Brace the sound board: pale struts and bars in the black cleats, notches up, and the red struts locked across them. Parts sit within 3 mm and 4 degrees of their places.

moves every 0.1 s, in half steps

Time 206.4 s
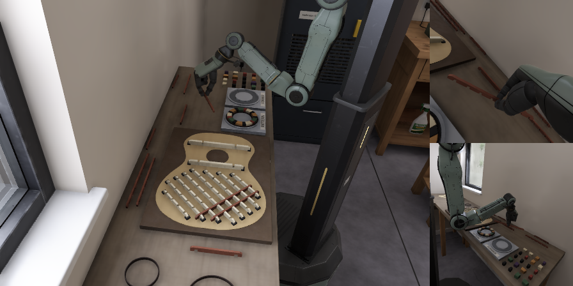C538 R501693583499600501403499478000t520546648i522567650m508554576r486551568e599672559

R506502402497462500500
R508502406496462501500
R508500408497464502500
R508500411498464501500
R506502412497462500500
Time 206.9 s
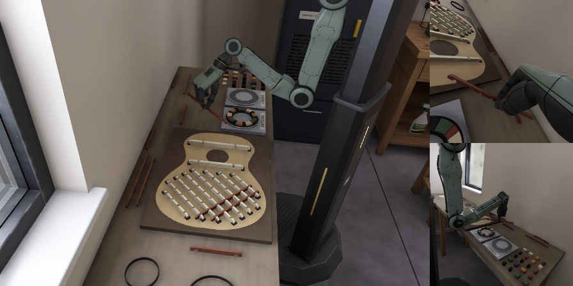C538 R503693557498600500416499445000t520546648i522567650m508554575r486551568e601672556

R506502412497462500500
R507502414497462500500
R506500415496462501500
R506500415496462501500
R506500415497462500500
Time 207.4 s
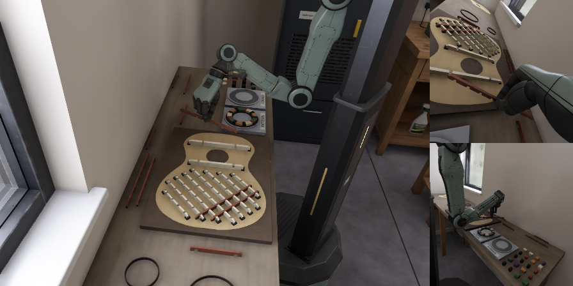C538 R505693533499600498441498419000t520546648i522567650m508554575r486551568e598672555

R506502415497464500500
R506500415497464500500
R506500415497462500500
R505500414496462501500
R506500412496464501500
